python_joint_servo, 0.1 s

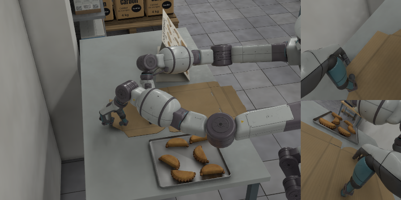R joints 109 19 -61 62 96 -82 -58, 882 6 17, 0 1 -100, -8 100 1, 85, tips 21 -15 151, 21 127 153, 8 54 93. L joints 114 17 -64 48 55 -70 24, 1048 120 14, -11 0 -99, -99 8 11, 24, tips 24 -23 134, 26 -80 133, 8 -54 93. Torso joints 290. Base. Camera 626 1462 1195, 14 -79 -60, -99 -14 -5
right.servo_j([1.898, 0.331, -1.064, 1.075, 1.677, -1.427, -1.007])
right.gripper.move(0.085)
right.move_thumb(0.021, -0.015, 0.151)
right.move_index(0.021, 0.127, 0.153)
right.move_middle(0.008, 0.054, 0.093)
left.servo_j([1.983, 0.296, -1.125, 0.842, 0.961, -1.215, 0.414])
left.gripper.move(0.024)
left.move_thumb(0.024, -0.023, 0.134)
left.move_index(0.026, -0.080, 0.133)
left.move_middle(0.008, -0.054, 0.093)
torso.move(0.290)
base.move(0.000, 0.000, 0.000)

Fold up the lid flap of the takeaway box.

right.servo_j([1.876, 0.325, -1.069, 1.048, 1.670, -1.406, -1.032])
right.gripper.move(0.070)
right.move_thumb(0.018, -0.007, 0.152)
right.move_index(0.020, 0.111, 0.156)
left.servo_j([1.962, 0.307, -1.127, 0.876, 0.946, -1.212, 0.435])
left.gripper.move(0.026)
left.move_index(0.025, -0.086, 0.135)
